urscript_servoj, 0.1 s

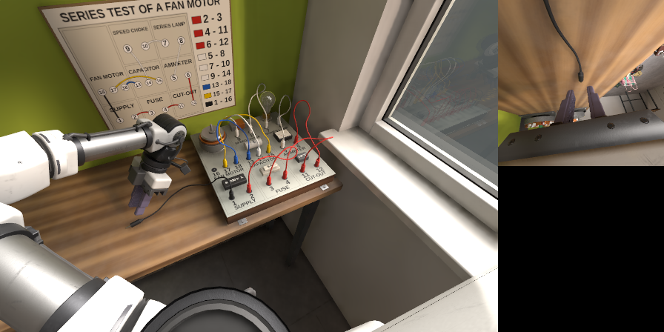R joints -51 110 109 111 -95 -106 12, 648 133 59, -26 60 -76, -91 -40 0, 24. Torso joints 576. Base. Camera 244 -28 566, 63 -24 -74, -35 -94 0
servoj([-0.8916, 1.9205, 1.9068, 1.9295, -1.6535, -1.8424, 0.2157])
rq_move(200)
set_torso([0.576])
set_base([0.000, 0.000, 0.0000])

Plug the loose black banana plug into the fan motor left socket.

servoj([-0.8526, 1.9075, 1.9998, 1.9829, -1.5446, -1.8622, 0.2337])
set_base([0.000, 0.000, -0.0002])
